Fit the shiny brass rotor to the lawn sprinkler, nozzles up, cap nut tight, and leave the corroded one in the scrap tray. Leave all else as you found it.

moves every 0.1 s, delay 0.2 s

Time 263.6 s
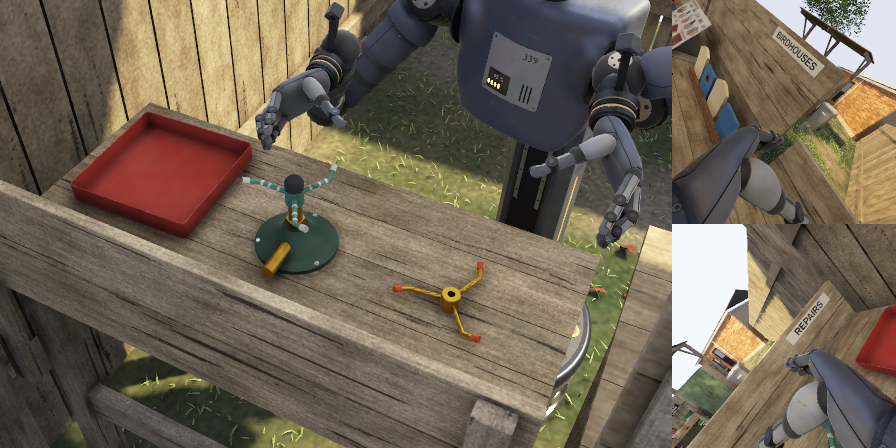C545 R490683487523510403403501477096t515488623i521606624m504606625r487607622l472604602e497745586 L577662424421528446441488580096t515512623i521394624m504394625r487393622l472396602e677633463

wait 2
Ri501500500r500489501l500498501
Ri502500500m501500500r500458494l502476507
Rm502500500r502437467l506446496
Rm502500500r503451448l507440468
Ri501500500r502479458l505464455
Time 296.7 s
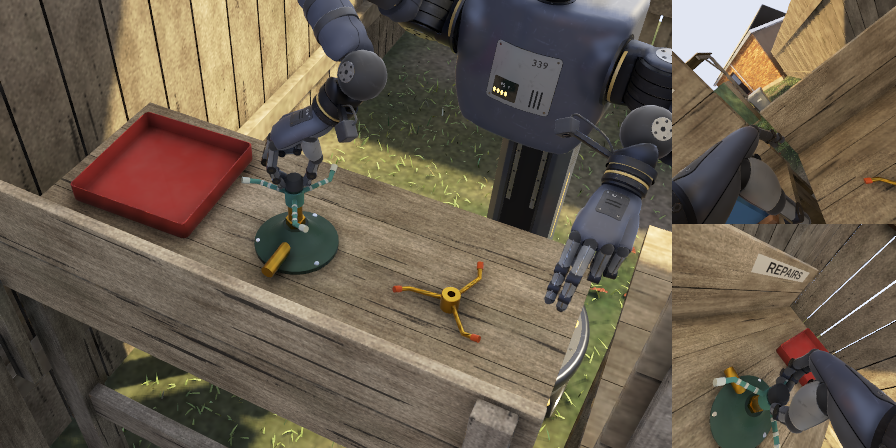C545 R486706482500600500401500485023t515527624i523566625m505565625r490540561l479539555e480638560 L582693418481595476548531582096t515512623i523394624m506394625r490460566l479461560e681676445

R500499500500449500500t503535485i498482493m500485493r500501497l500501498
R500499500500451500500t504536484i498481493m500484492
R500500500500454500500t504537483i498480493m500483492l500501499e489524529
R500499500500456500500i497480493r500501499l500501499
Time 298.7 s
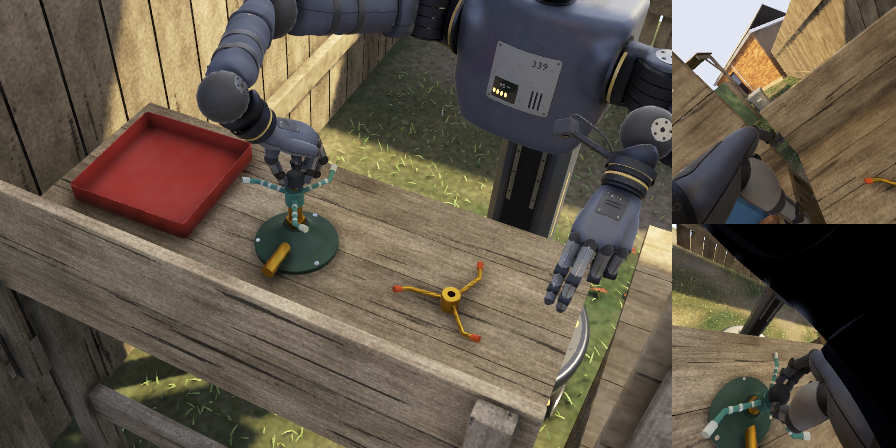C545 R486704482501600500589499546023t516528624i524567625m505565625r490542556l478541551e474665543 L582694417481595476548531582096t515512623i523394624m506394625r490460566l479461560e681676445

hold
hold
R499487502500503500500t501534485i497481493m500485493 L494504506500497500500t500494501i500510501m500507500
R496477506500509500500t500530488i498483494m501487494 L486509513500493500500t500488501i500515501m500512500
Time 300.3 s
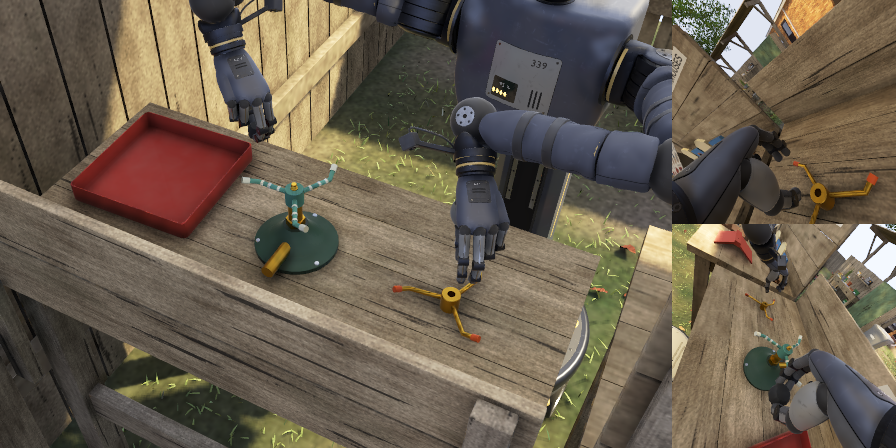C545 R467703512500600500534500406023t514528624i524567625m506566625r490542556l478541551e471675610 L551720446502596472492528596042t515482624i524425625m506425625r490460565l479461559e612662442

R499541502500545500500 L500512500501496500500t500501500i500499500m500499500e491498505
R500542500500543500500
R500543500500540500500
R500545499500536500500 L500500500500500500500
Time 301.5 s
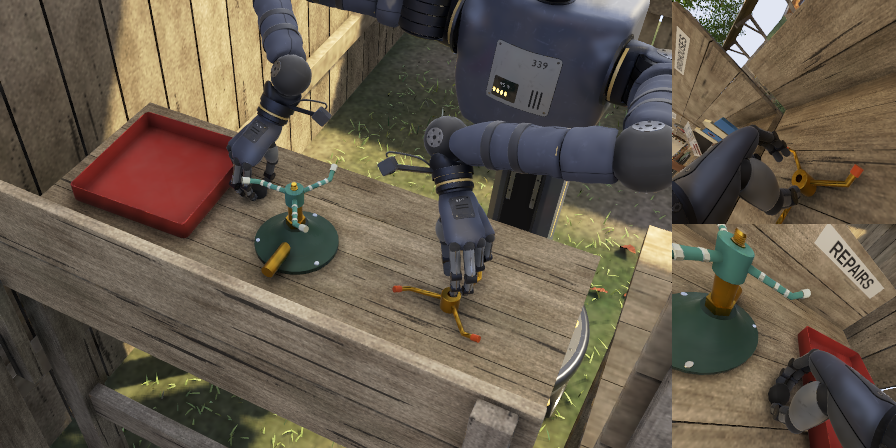C545 R466740514500600500428500430023t515528624i523567625m506565625r490542556l478541551e470680610 L550727447505596473482528594043t515482624i524425625m506425625r490460566l478461559e607662444

Rt501500500i500501500m499500500 L499520499t500492499i500503500m500504499r500500498l501500499e493497504
R500501500t500499500i500502500m500502500 L499522499t500501500i500501500m500501500r500500499l500500501e492503503
Rt500498500i500503500m500503500 L499520500t500503500r500500501e493510501
Rt500497500i500504500m500504500 L500513500r500500501e496508500
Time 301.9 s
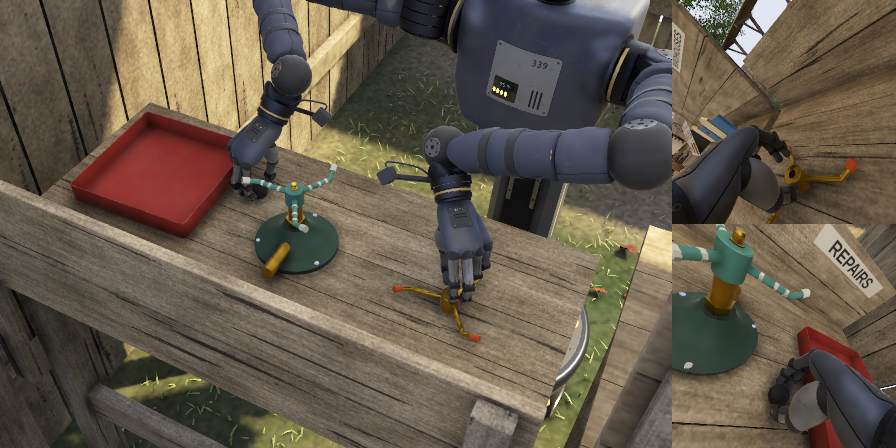C545 R466740514500600500428500431027t515526625i524568626m505566625r490542556l478541551e470680610 L550734447505596472483528594036t515477624i524427625m506427625r490460565l479461559e604662445

R500498500t500492500i500507500m500508500r500499502l500499502 Le499502500
R500487500t500492500i500505500m501506500r500499504l501497503
R501474499t500496500r501497505l501498505
R501460498r500499506
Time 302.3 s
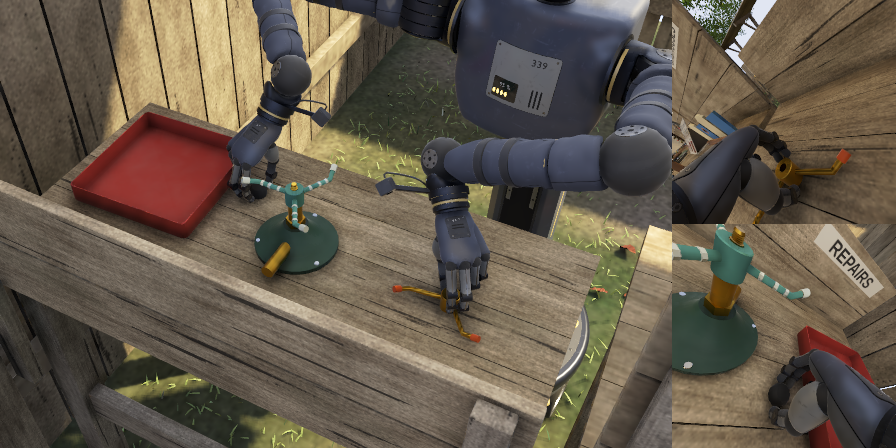C545 R466738514500600500428500431040t515519624i524575626m506574625r490541558l478540553e470680611 L550738446505596473482528594040t515481624i524426625m506426625r490460566l478461560e603664445

R501450497l501500503
R502445497r500501503l500500502
R503444496500498500500r500500502l500500502e499483494
R507448489498492500500r500500502
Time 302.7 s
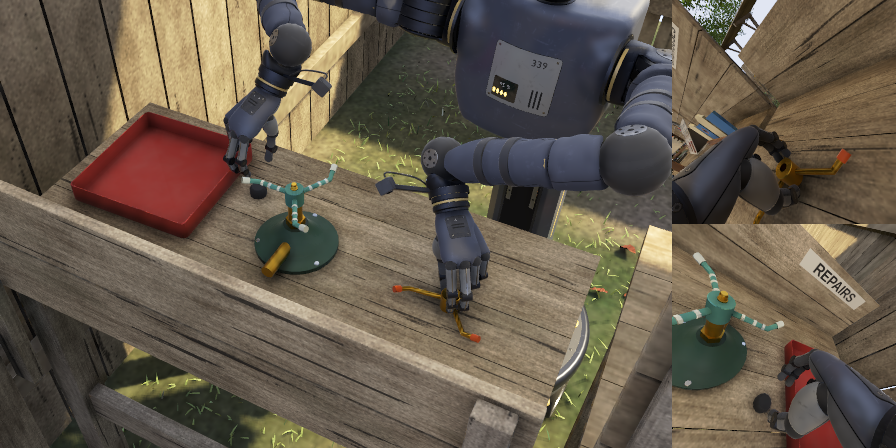C545 R467718513500600500428500431042t515518624i524575626m506575625r490540564l479539558e470676610 L550737447505596473482528594040t515481624i524426625m506426625r490460566l478461560e603664445

R512456480495485501500l500500501
R517473474493479503500
R519489470492476504500
R519498469492475503500
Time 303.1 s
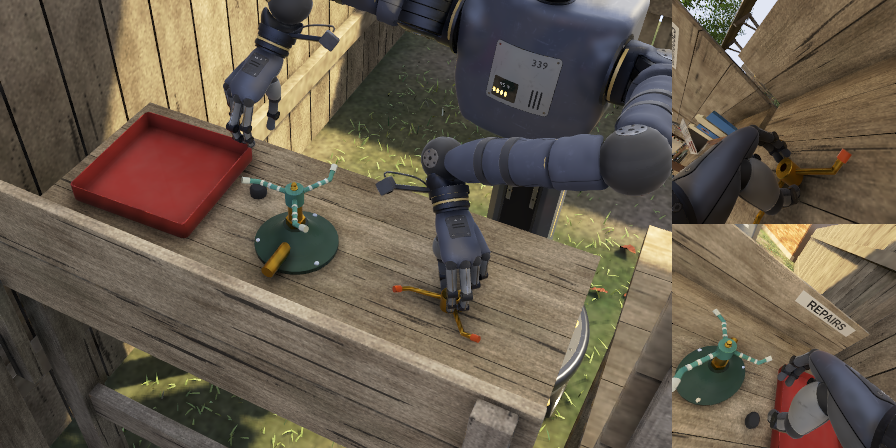C545 R471700505498600493444493418042t515518624i524575626m506575625r490540566l478539559e469670606 L550737447505596473482528594040t515481624i524426625m506426625r490460566l478461560e603664445

R518501469491474503500
R519502470491474503500
R518505471491475503500
R515516474493478502500e497500487
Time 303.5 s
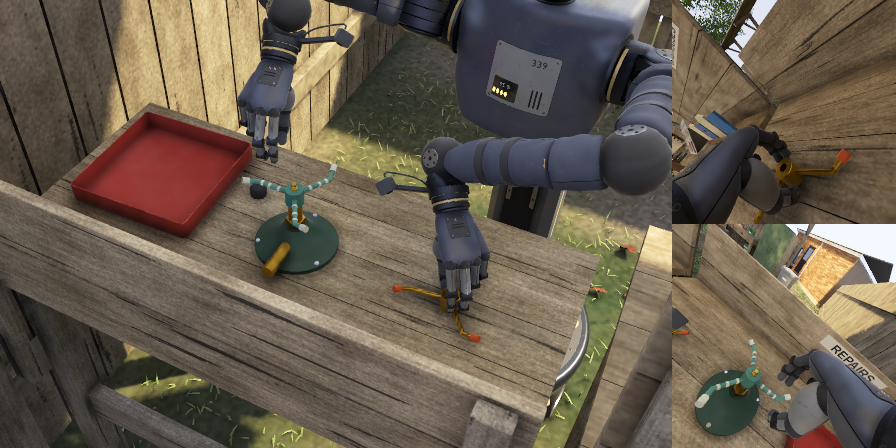C545 R480699491498598481479481404042t515518624i524575626m506575625r490540566l478539559e468670601 L550737447505596473482528594040t515481624i524426625m506426625r490460566l478461560e603664445

R512527480494483502500
R507530489496491501500
R502526497
R500515501
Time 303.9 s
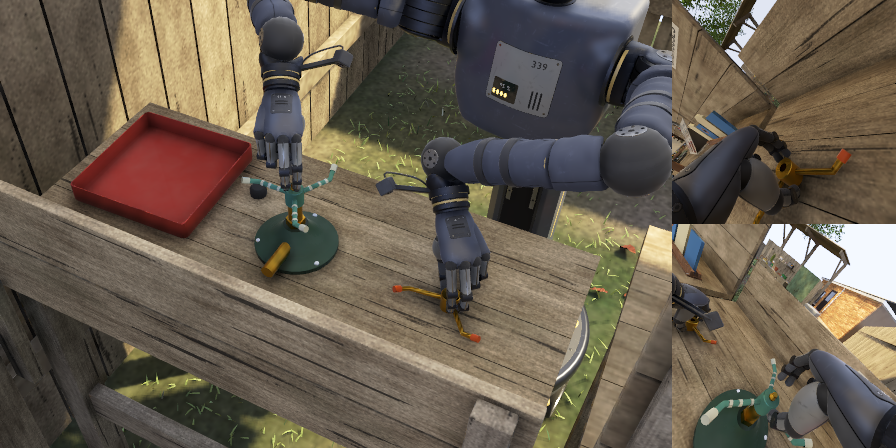C545 R485708482501596473504472404042t515518624i524575626m506575625r490540566l478539559e467672597 L550737446505596473482528594040t515481624i524426625m506426625r490460566l478461560e603664445

R500505501500500500500
hold
hold
Rt500505500i500494500m500496500 Lt500495500i500504500m500505500
hold
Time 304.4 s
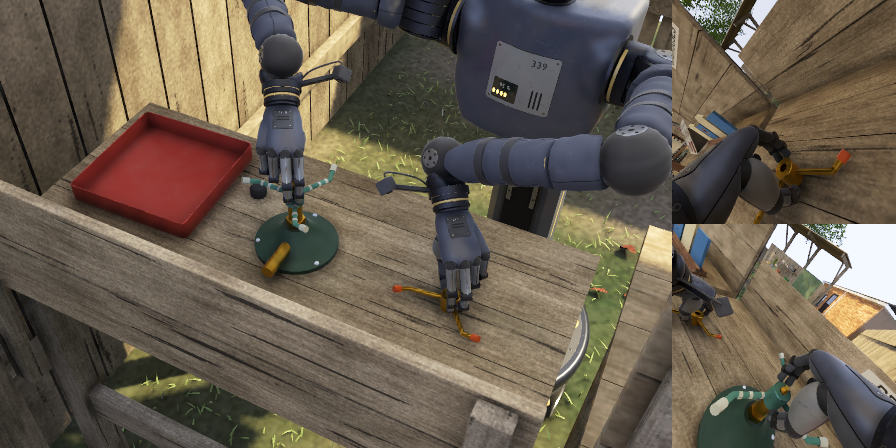C545 R485712482502596472504472404042t515518624i524575626m506575625r490540566l478539559e467673597 L550737447505596473482528594040t515481624i524426625m506426625r490460566l478461560e603664445

Rt500505500i500494500m500496500 Li500504500m500505500
Rt500504500i500494500m500496500 Lt500496500i500504500m500505500
Rt500504500i500494500m500496500 Li500504500m500505500
Rt500499500i500499500m500496501 Lt500502500i500504500m500499500
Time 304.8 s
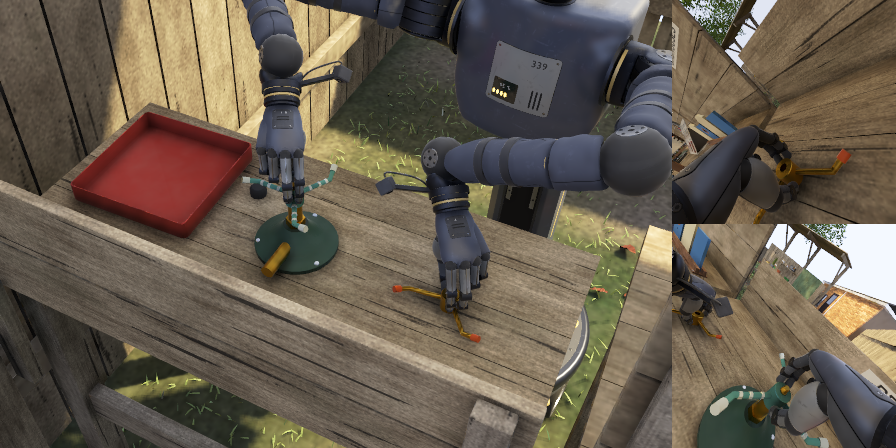C545 R485712482502596472504472404030t515524625i524568626m506570625r490540566l478539559e467673597 L550737447505596473482528594030t515476624i524431625m506432625r490460566l478461560e603664445

Rm500495500 Lt500498500i500501500m500502500
Rt500506499i499495499m500499499 Lt501490498i499503499m500505498r500500498l501500498
Rt501514497i499491498m500496498r500500498l501501499 Lt501482496i499506498m500508497r500500497
Rt501518495i499489497m500494497r500500497l501501497 Lt501481495i499508498m500509497r500500497l501500497
R500495500m500493497r500500497 L499494501500502500500t501481495i499509498m500509497r500500497
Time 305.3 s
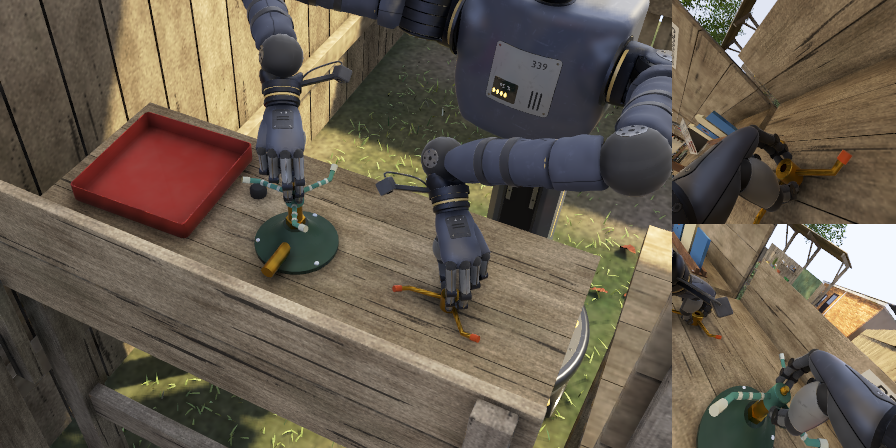C545 R485712482502596472504472404028t515524625i524567626m506567625r490540566l478539559e467673597 L550737447505596473482528594027t515475624i524433625m506433625r490460565l479461559e603664445

R500485500t502517496i498489497m500492497r500500497l501500498 L497485502501506500500m499510497r500500497l501500498
R499470502500500500500t502517496i498489497r500500497l500500498 L494471503502511500500i499508498r500500497l500500498
R495457504502502500500t502519495i498489497l500500498 L492456505502517500500r500500497l500500498e519462504
R483464512503507500500i498488497r500500497l500500498 L489446507502521500500e524452509
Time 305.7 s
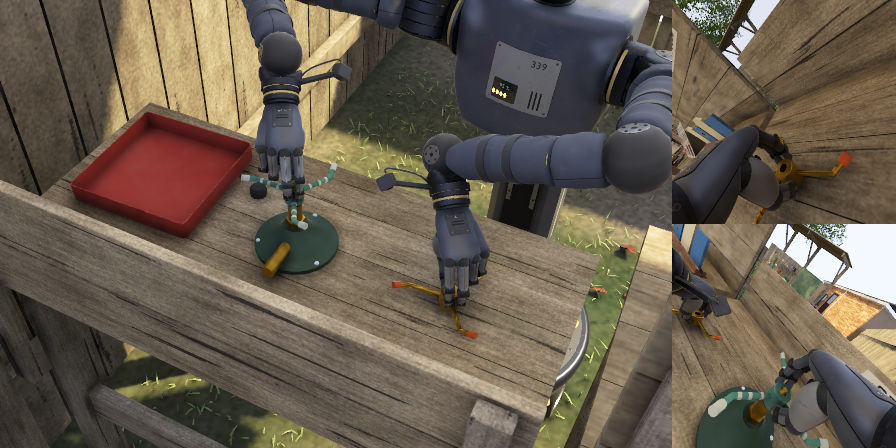C545 R485708482502596473504473404025t515525624i524566626m507566625r490540562l479540556e467672597 L549733447504596473489527596026t515475624i524434625m506434625r490460561l479460556e606659445

R465485524502513500500m499494498l500501498 L487441508503524500500m500509497r500499497l500499498e532458508
R451502532501517500500r500501497l500501498 L481443512503526500500
R447506534501518500500 L473449516502528500500e520488500
R449507534502519500500l500501498 L463463520502528500500r499499499l500499498
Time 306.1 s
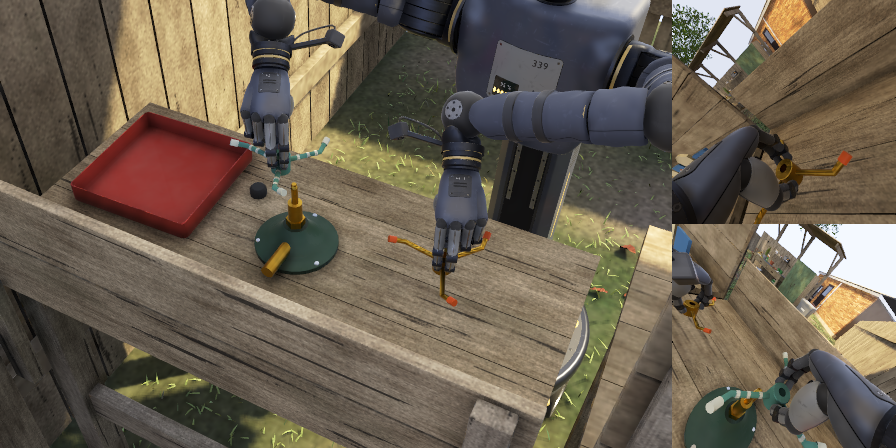C545 R474697489498597476491475403025t515526624i524566626m506565625r490540559l478540553e469672605 L543710450496597478520523595026t515475624i524434625m506434625r490460558l479460553e618642448

R449507533502519500500r500501499 L454480525501528500500
R449508533501518500500 L448492529500527500500
R449509534501518500500 L445497530500526500500r500498499
R451515533501517500500r499501499 L445499531500526501500
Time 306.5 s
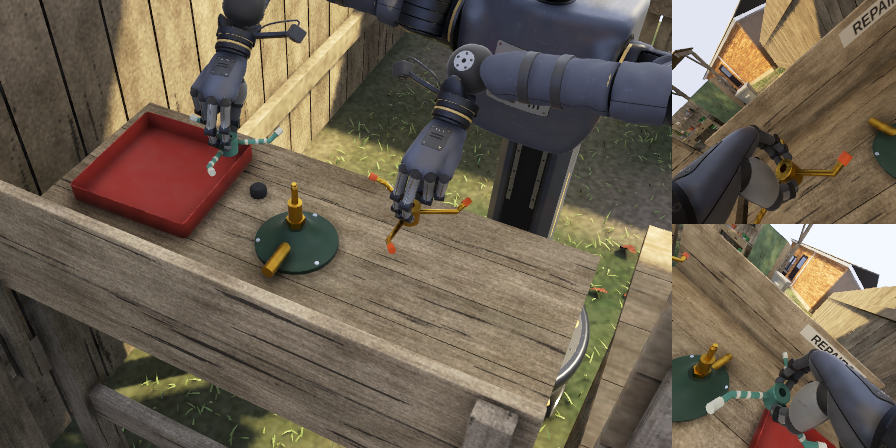C545 R451701504492597479464477409025t515526624i524566626m506565625r490542557l478542551e472678615 L525696460488598483558521579026t515475624i524434625m506434625r490459557l478459551e614642449

R455524530501514500500 L446500530500525501500
R462533525501509500500 L448501529501524501500
R470540520501505500500 L450501527501523501500
R478538514 L460504522500519501500
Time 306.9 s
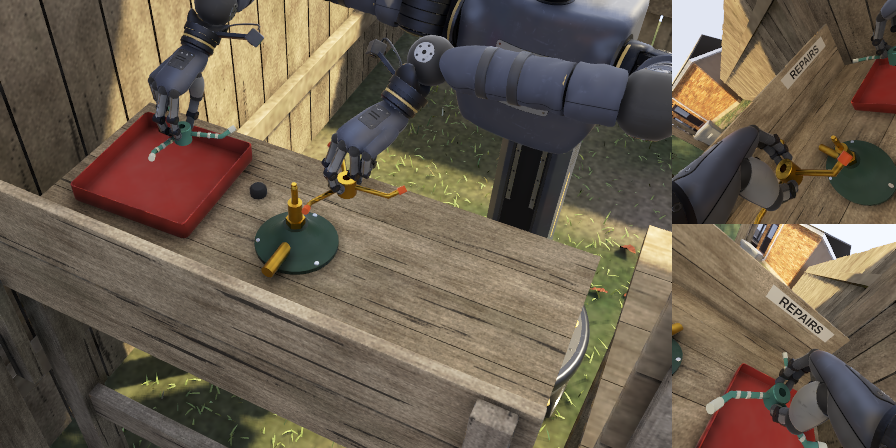C545 R430709518488598482444479420025t515526624i524566626m506565625r490543556l478542551e475682621 L501696473483598489583521552026t515475624i524434625m506434625r490457556l478459551e600648453

R486530510 L475511514500512501500
R493517506 L488512507500506500500
L497507502
R501499500
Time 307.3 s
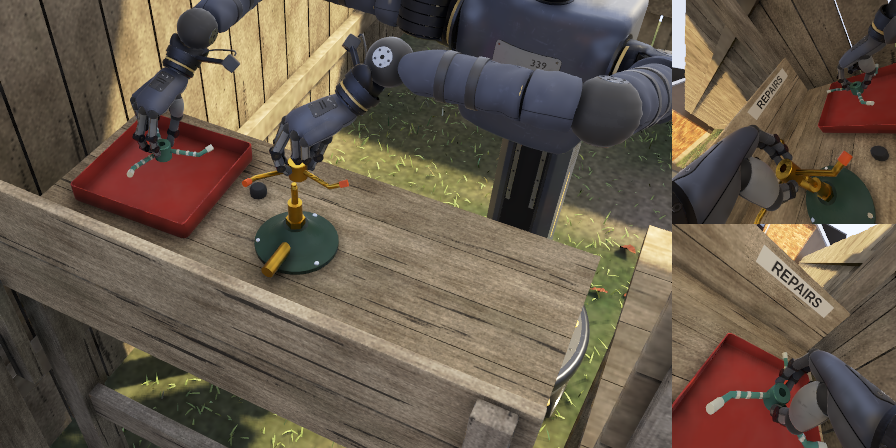C545 R421725524488598483442480421025t514526624i524566626m506565625r490543556l478542551e476683623 L486698481480598493593521530026t515475624i524434625m506434625r490457556l478459551e592653457

hold
hold
hold
hold
hold
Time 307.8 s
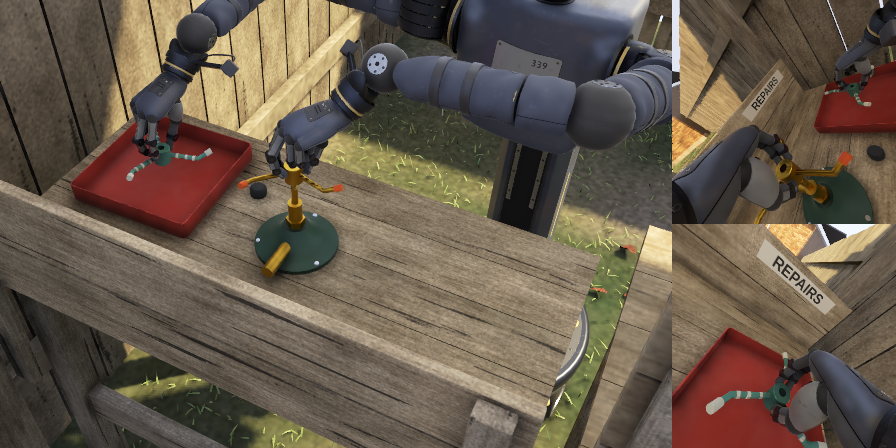C545 R421725524488598483442479421025t514526624i524566626m506565625r490543556l478542551e476683623 L486700482480598493593521530026t515475624i524434625m506434625r490457556l478459551e591654457

R501498499
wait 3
R500500501t503519495i498488496m500495499 L501499500500500501500
R499502500500500499500 L501500500500500502500
R498504500500500497500 L501501500499500502500
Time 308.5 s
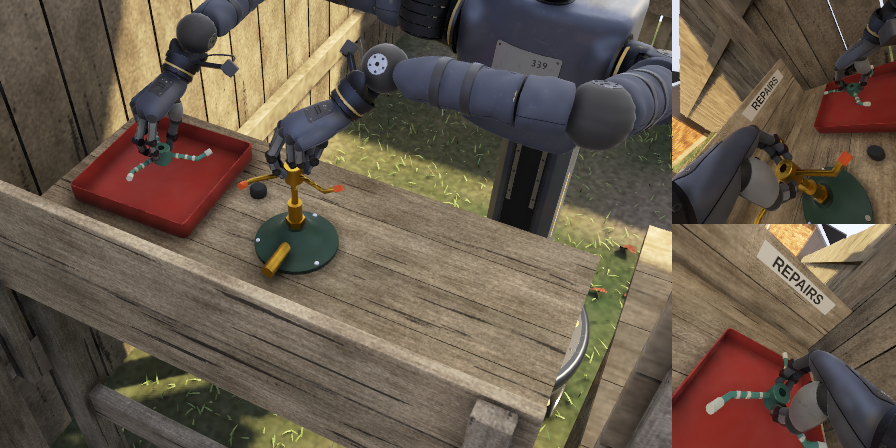C545 R421725523488598483442479421025t515526624i524566626m506565625r490543556l478542551e476683622 L486700482480598493593521530026t515475624i524434625m506434625r490457556l478459551e591654456

R498504500499500497500 L501502500499500502500
R499504500 L501503500
R500503500 L501504500
R500503500 L501505500
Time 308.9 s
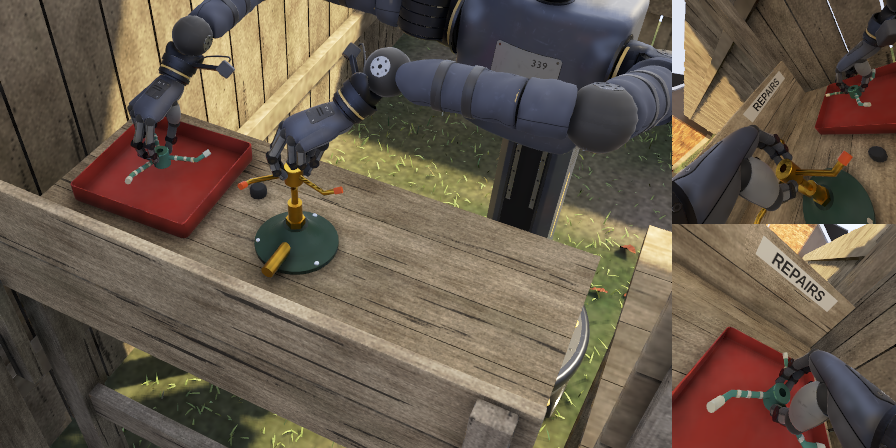C545 R420727523491598482442481421025t515526624i524566626m506565625r490543556l478542551e476683622 L486701481477597493593524530026t515475624i524434625m506434625r490457556l478459551e592654456

R500503501 L500505500
R501503500 L500505500499500500500
R501503500 L501505500
R501503500 L501505501
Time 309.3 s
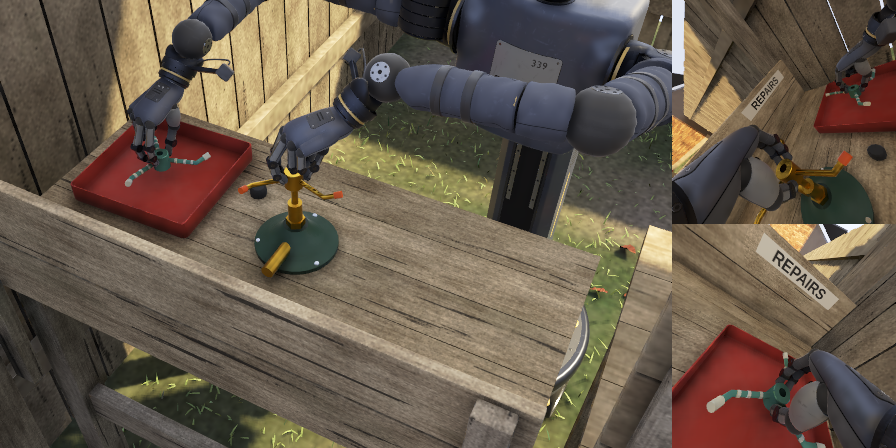C545 R420729523491598482442481421025t515526624i524566626m506565625r490543556l478542551e476683622 L486703481477597492593524529026t515475624i524434625m506434625r490457556l478459551e592656455

R500503500 L501505500
R500503500 L501504500
R501503500 L501504500
R501503500 L500505500
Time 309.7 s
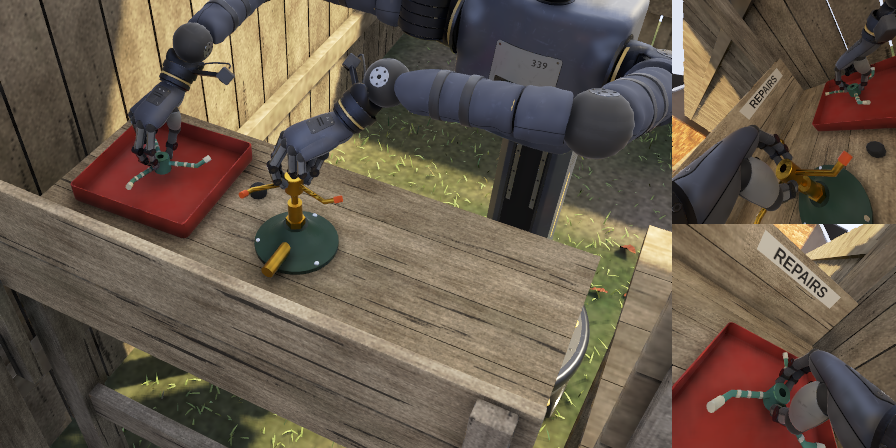C545 R420731523491598482442481421025t515526624i524566626m506565625r490543556l478542551e476683621 L486706481478597492593524529026t515475624i524434625m506434625r490457556l478459551e591657455

R501503501 L500505500
R500503500 L501505500
R500503500 L501505500
R501503500 L501505500
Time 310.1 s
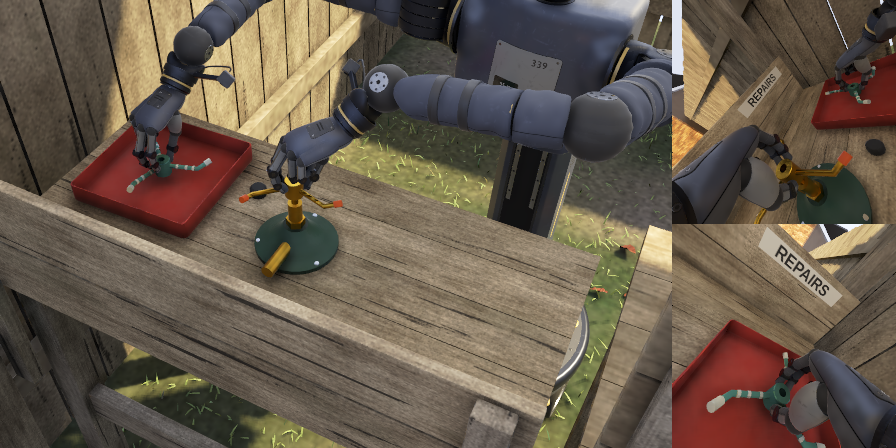C545 R420733523491598482442481421025t515526624i524566626m506565625r490543556l478542551e476683621 L486708481477597492593524529026t515475624i524434625m506434625r490457556l478459551e591658455

R501503500 L501505500
R501503500500500499500 L501505501
R501503500 L500504500
R500503500 L500504500
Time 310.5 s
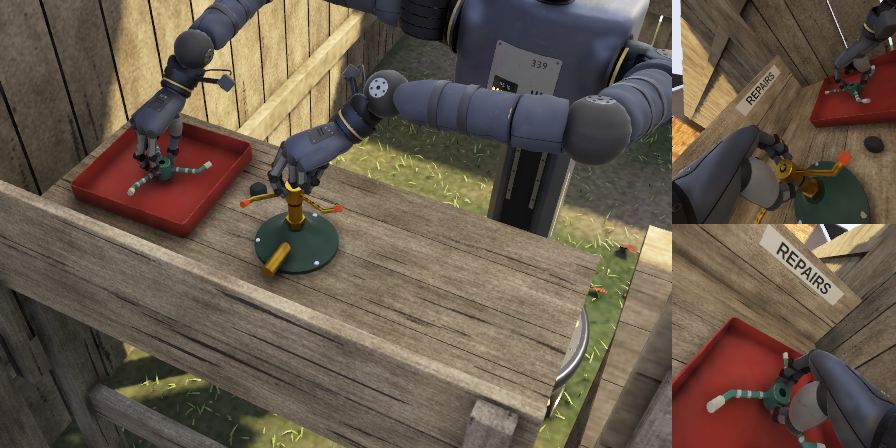C545 R420734523492598482441481421025t515526624i524566626m506565625r490543556l478542551e476683621 L486711481477597492593524529026t515475624i524434625m506434625r490457556l478459551e591659455

R500502500 L501504500
R501501500 L501503501
hold
hold
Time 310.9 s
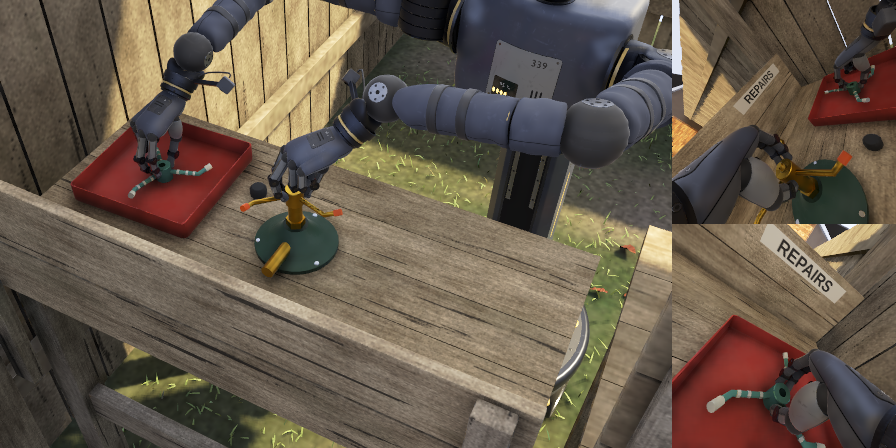C545 R420736523492598482441481421025t515526624i524566626m506565625r490543556l478542551e475683621 L486712481477597492592524529026t515475624i524434625m506434625r490457556l478459551e590660455

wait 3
R499499501
hold
R500500500
hold
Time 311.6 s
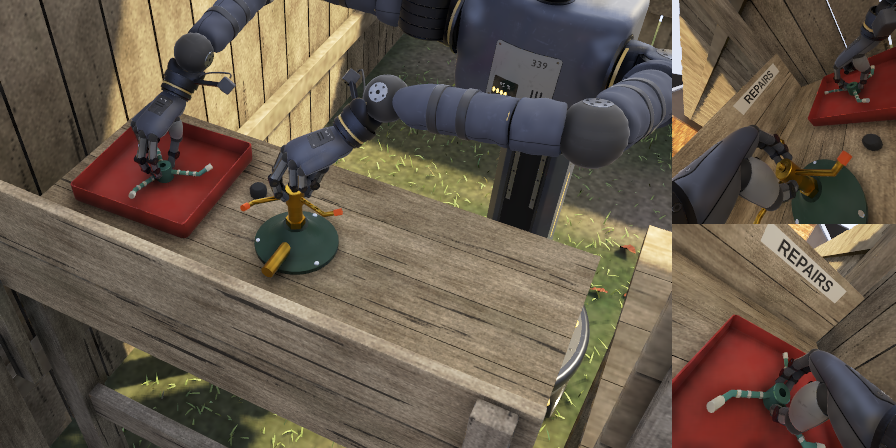C545 R420736524492598482441481421025t515526624i524566626m506565625r490543556l478542551e475684621 L486712482477597492593524529026t515475624i524434625m506434625r490457556l478459551e590660455

hold
Rt502515496i499490497m500497499 L500501499t501486497i499506499m500507498
R500500500500501500500t501505499i500497499m500499500 L500501499500501500500t500495499i500502499m500502499
Rt500499500i500501500m500501500 Lt500501500i500499500m500499500
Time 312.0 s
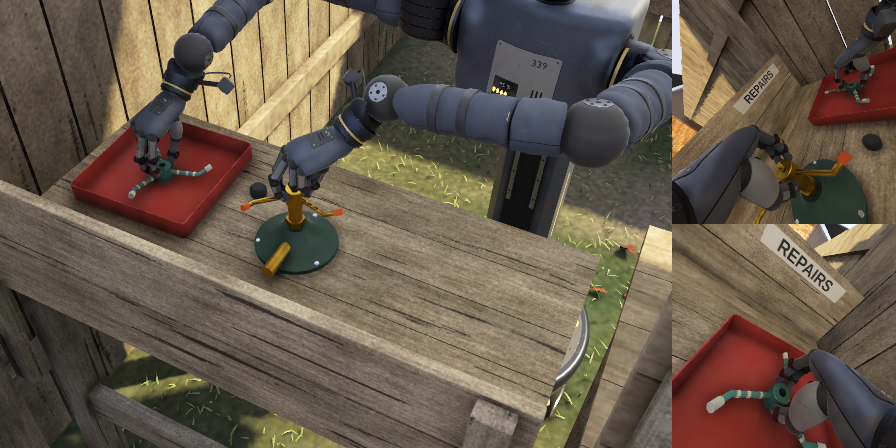C545 R420736524492598482441481421025t515526624i524566626m506565625r490543556l478542551e475684621 L486712482477597492593524529026t515475624i524434625m506434625r490457556l478459551e590660455

R500497500500500500500t500498500i499502500m500502500 L500499500500499500500t500502500i500498500m500498500
R501486500t500497500i499503500m500503500 L500487500t500503500i500497500m500497500
R503473500t500496500i500504500m500504500 L502472499t500504500i500496500m500496500
R514463497502501499500t500493500i500508500m500509500r500500503l500499504 L513464492500499501500t500506500i500493500m500492500r500502503l500501501
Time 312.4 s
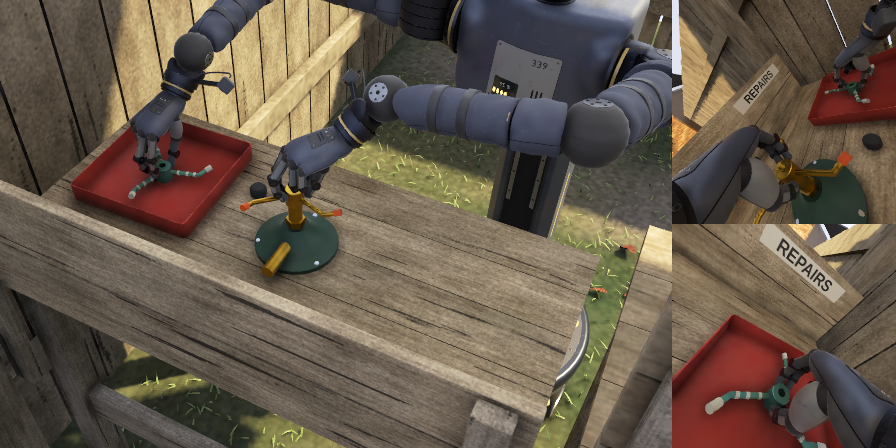C545 R420734523492598482441481421030t515523624i523568626m506567625r490543556l478542551e476683621 L486711482478597492593524529031t515477624i524431625m506431626r490457556l478459551e591659455

R528462493504503498500t500495500r500499504l500499503 L527465484500498501500t500504500m500494500r500503504l501502505
R544475489506505497500r500498507l501498506 L541477475499496501500r500500505l500501504
R555491486507506497500r500499504l501499503 L550490469499495501500r500501503l500501503
R559499485507507496500t501500500r500501503l500500503 L554497467499494501500i500499500r500500502l500500502
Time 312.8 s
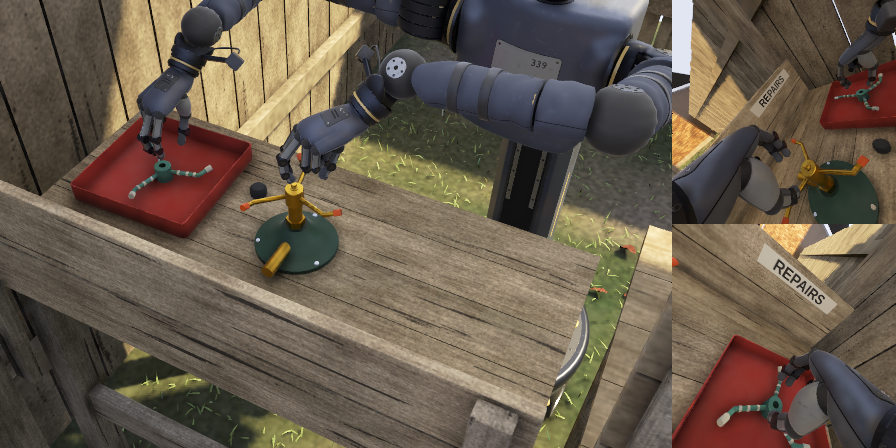C545 R431720521494599488437487423044t514517624i523576626m506576625r490541561l478540555e476683622 L496697475477597490591525532043t515482624i524425625m506424626r490459560l478460555e602652450

R559502486507507496500r500500502l500500502 L554498468499494501500r500500502
R554512488506505496500r500500502l501499502 L554498468498494501500r500500502l501500502
R547522489504504497500l501500501 L554498467498495501500r500500502e559501489
R533526492502502498500r500499501l501500501 L553498467499495501500r500500502l500500502
